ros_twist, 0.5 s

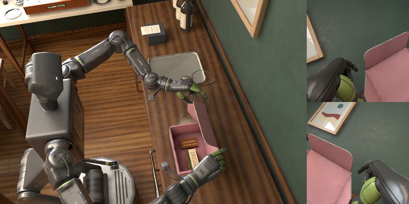R 633 -284 220, 64 47 -61, 59 20 78, 47, tips 15 4 124, 15 90 126, 7 44 74, -10 40 66, -21 39 60. L 627 -5 222, 67 -44 -60, -59 18 -79, 48, tips 15 -4 125, 15 -89 125, 6 -44 74, -10 -40 66, -21 -39 60. Base. Camera 384 -753 1243, 4 60 -80, 99 -14 -6

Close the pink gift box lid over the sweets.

right_twist: {linear: {x: -0.006, y: 0.070, z: 0.000}, angular: {x: 0.09, y: -0.01, z: 0.10}}
right_gripper: {position: 0.051}
right_thumb: {thumb_x: 0.000, thumb_y: -0.004, thumb_z: 0.001}
right_index: {index_x: 0.001, index_y: 0.005, index_z: 0.000}
right_middle: {middle_x: 0.000, middle_y: 0.000, middle_z: 0.000}
right_ring: {ring_x: 0.000, ring_y: 0.000, ring_z: 0.000}
right_little: {little_x: 0.000, little_y: 0.000, little_z: 0.000}
left_twist: {linear: {x: 0.004, y: -0.069, z: -0.005}, angular: {x: -0.08, y: 0.01, z: -0.15}}
left_gripper: {position: 0.050}
left_thumb: {thumb_x: 0.001, thumb_y: 0.004, thumb_z: 0.000}
left_index: {index_x: 0.001, index_y: -0.004, index_z: 0.000}
left_middle: {middle_x: 0.000, middle_y: 0.000, middle_z: 0.000}
left_ring: {ring_x: 0.000, ring_y: 0.000, ring_z: 0.000}
left_little: {little_x: 0.000, little_y: 0.000, little_z: 0.000}
cmd_vel: {linear: {x: 0.000, y: 0.000}, angular: {z: 0.000}}
